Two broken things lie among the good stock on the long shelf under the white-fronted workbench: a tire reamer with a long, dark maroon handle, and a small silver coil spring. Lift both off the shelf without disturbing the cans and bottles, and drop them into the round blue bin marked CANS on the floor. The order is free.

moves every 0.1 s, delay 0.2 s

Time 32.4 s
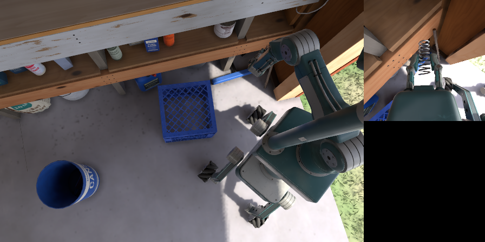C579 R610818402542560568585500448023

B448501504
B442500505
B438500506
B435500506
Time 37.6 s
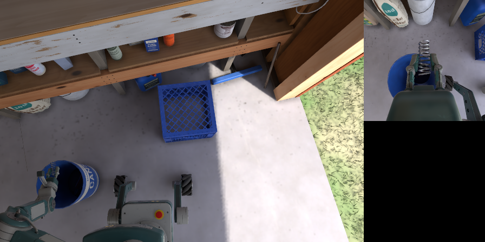C579 R347827251481564574597500525023

R490549484490490498500
R491549484490490499500
R491548483490489499500
R492546483491489500500
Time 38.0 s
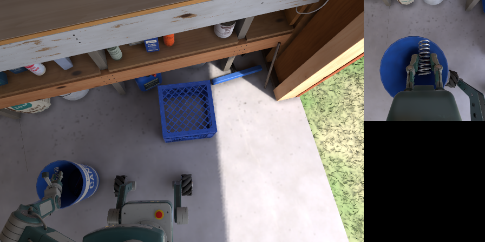C579 R342849245474575561592501538023

R493543484492490500500
R495537486493491500500
R496531487494492500500
R497525489494494500500
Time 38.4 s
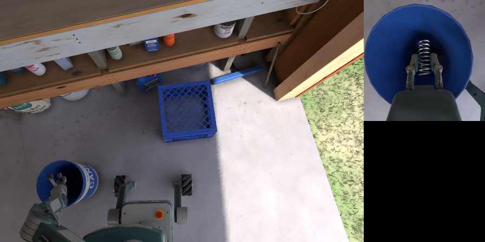C579 R338870238467582546586505551023

R498520491495495500500
R499510495498496501500
R500502498
R500498500500500500500
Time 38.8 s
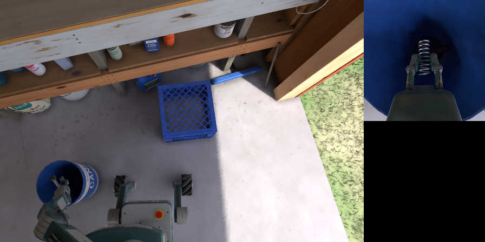C579 R337881233464585537581509558023

hold
hold
R501498499500500500540
R501498499500500500540
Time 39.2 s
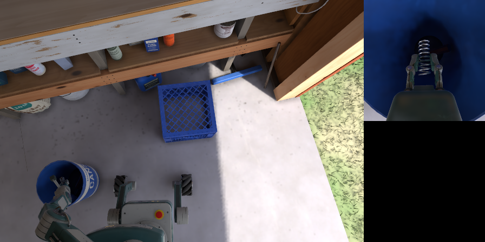C579 R337881233463585537580509559023

R501498500500500500540
R501498500500500500536
hold
hold
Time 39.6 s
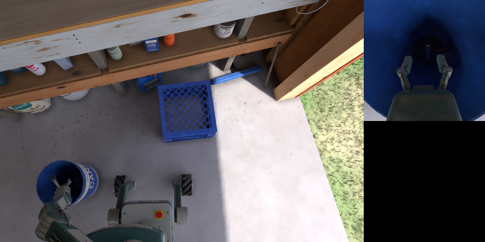C579 R337881233463585537580509559059

R501496499
R504484498500500499500
R508470496499501498500
R514457494
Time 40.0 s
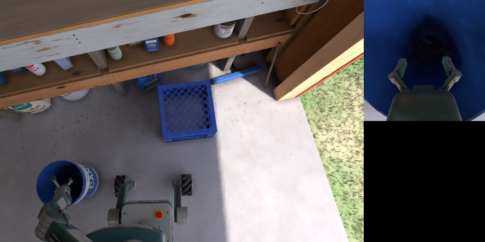C579 R337880233464586537580509559070

R521451491500500499500
R524448489501500500500
R524447488
R521454489500500501500
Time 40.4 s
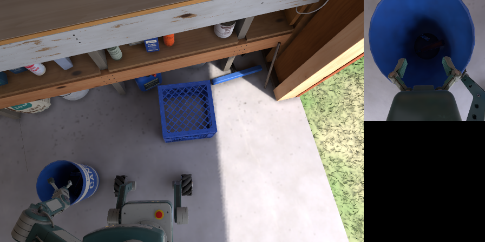C579 R344862230465586536581508558070

R516464491500500502500
R510479495
R504492498
hold
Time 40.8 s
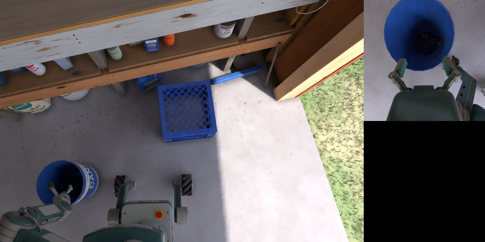C579 R352844225463585537581510558070

hold
hold
hold
R500498500
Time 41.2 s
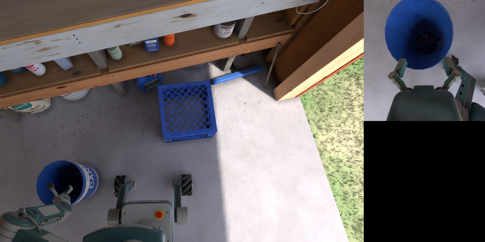C579 R352844225463585537581510558070

hold
hold
hold
hold
